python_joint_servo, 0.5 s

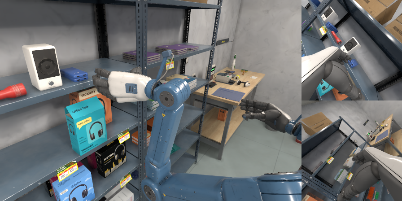R joints 44 39 -55 144 -6 -66 145, 618 24 1344, 45 89 -6, 89 -45 4, 136, tips 25 -14 176, 30 150 176, 6 150 178, -18 150 173, -40 147 146. L joints 43 29 29 141 -10 -103 86, 543 646 1572, 98 21 -4, 21 -98 2, 136, tips 21 15 175, 30 -148 177, 6 -149 178, -18 -150 173, -40 -147 146. Torso joints 508. Camera -164 589 1776, 90 -9 -42, -9 -100 1
right.servo_j([0.766, 0.687, -0.961, 2.509, -0.102, -1.153, 2.532])
right.gripper.move(0.136)
right.move_thumb(0.025, -0.014, 0.176)
right.move_index(0.030, 0.150, 0.176)
right.move_middle(0.006, 0.150, 0.178)
right.move_ring(-0.018, 0.150, 0.173)
right.move_little(-0.040, 0.147, 0.146)
left.servo_j([0.755, 0.507, 0.503, 2.457, -0.168, -1.800, 1.509])
left.gripper.move(0.136)
left.move_thumb(0.021, 0.015, 0.175)
left.move_index(0.030, -0.148, 0.177)
left.move_middle(0.006, -0.149, 0.178)
left.move_ring(-0.018, -0.150, 0.173)
left.move_little(-0.040, -0.147, 0.146)
torso.move(0.508)

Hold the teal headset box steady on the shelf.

right.gripper.move(0.037)
right.move_thumb(0.080, 0.147, 0.106)
right.move_index(0.037, 0.201, 0.141)
right.move_middle(0.006, 0.212, 0.150)
right.move_ring(-0.024, 0.197, 0.146)
right.move_little(-0.056, 0.173, 0.123)
left.servo_j([0.754, 0.507, 0.503, 2.458, -0.168, -1.800, 1.509])
